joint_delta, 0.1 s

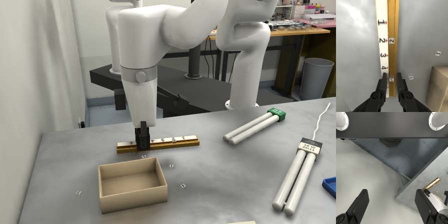R joints 49 -6 5 96 1 90 -127, 320 23 1135, 0 0 -100, 0 100 0, 89. L joints -43 23 49 116 -23 51 158, 571 305 856, 0 0 -100, 66 75 0, 22. Camera 959 694 1207, -69 -56 -46, -63 78 0

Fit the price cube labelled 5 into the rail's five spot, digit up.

L493497509499502506499501
